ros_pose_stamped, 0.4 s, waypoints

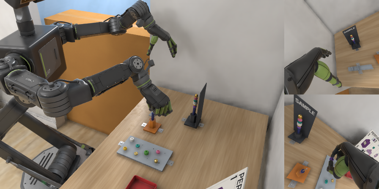R 617 -194 921, 1 1 -100, 92 -40 0, 3, tips 18 33 106, 19 58 108, 7 45 65, -10 41 58, -22 42 52. L 597 107 1046, 0 0 -100, -100 0 0, 96, tips 15 12 123, 21 -106 124, 4 -106 125, -13 -107 122, -28 -104 102. Base. Camera 660 -936 1515, -12 82 -56, 99 14 -1
right_pose: {position: {x: 0.6166, y: -0.1939, z: 0.9214}, orientation: {x: -0.837, y: -0.547, z: -0.005, w: 0.000}}
right_gripper: {position: 0.0032}
right_thumb: {thumb_x: 0.0182, thumb_y: 0.0334, thumb_z: 0.1061}
right_index: {index_x: 0.0187, index_y: 0.0585, index_z: 0.1078}
right_middle: {middle_x: 0.0065, middle_y: 0.0448, middle_z: 0.0646}
right_ring: {ring_x: -0.0098, ring_y: 0.0414, ring_z: 0.0581}
right_little: {little_x: -0.0219, little_y: 0.0416, little_z: 0.0524}
left_pose: {position: {x: 0.5968, y: 0.1073, z: 1.0460}, orientation: {x: 0.707, y: -0.707, z: -0.001, w: 0.001}}
left_gripper: {position: 0.0960}
left_thumb: {thumb_x: 0.0151, thumb_y: 0.0120, thumb_z: 0.1231}
left_index: {index_x: 0.0211, index_y: -0.1057, index_z: 0.1242}
left_middle: {middle_x: 0.0040, middle_y: -0.1062, middle_z: 0.1253}
left_ring: {ring_x: -0.0125, ring_y: -0.1069, ring_z: 0.1215}
left_little: {little_x: -0.0281, little_y: -0.1044, little_z: 0.1022}
base: {forward: 0.0000, left: 0.0000, turn_left: 0.000}

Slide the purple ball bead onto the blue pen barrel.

right_pose: {position: {x: 0.5910, y: -0.1323, z: 0.9464}, orientation: {x: -0.738, y: -0.674, z: -0.002, w: 0.000}}
right_gripper: {position: 0.0004}
right_thumb: {thumb_x: 0.0183, thumb_y: 0.0352, thumb_z: 0.1046}
right_index: {index_x: 0.0193, index_y: 0.0546, index_z: 0.1059}
right_middle: {middle_x: 0.0065, middle_y: 0.0449, middle_z: 0.0646}
right_ring: {ring_x: -0.0098, ring_y: 0.0415, ring_z: 0.0580}
right_little: {little_x: -0.0216, little_y: 0.0417, little_z: 0.0522}
left_pose: {position: {x: 0.5969, y: 0.1072, z: 1.0459}, orientation: {x: 0.707, y: -0.707, z: -0.002, w: 0.000}}
base: {forward: 0.0001, left: 0.0000, turn_left: 0.000}
